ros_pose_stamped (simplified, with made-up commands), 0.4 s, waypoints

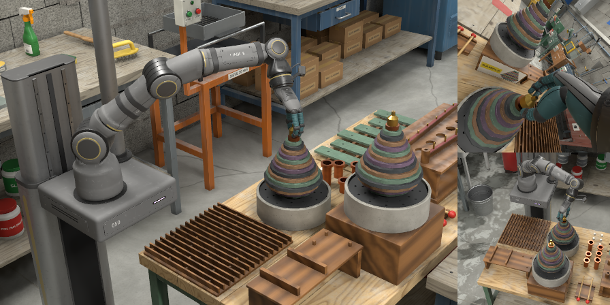R 454 372 258, 0 0 -100, 87 -50 0, 32, tips 12 17 104, 20 62 105, 5 61 105. Base. Camera 1501 -949 1089, -62 63 -47, 73 68 -4
pose: {position: {x: 0.4538, y: 0.3720, z: 0.2583}, orientation: {x: 0.866, y: 0.500, z: 0.001, w: 0.002}}
gripper: {position: 0.0324}
thumb: {thumb_x: 0.0123, thumb_y: 0.0165, thumb_z: 0.1041}
index: {index_x: 0.0204, index_y: 0.0617, index_z: 0.1050}
middle: {middle_x: 0.0053, middle_y: 0.0613, middle_z: 0.1052}
base: {forward: 0.0000, left: 0.0000, turn_left: 0.000}

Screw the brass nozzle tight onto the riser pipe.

pose: {position: {x: 0.4548, y: 0.3725, z: 0.2583}, orientation: {x: 0.671, y: 0.742, z: 0.000, w: 0.001}}
gripper: {position: 0.0332}
thumb: {thumb_x: 0.0124, thumb_y: 0.0165, thumb_z: 0.1047}
index: {index_x: 0.0204, index_y: 0.0626, index_z: 0.1049}
middle: {middle_x: 0.0053, middle_y: 0.0623, middle_z: 0.1051}
base: {forward: 0.0000, left: -0.0002, turn_left: 0.000}
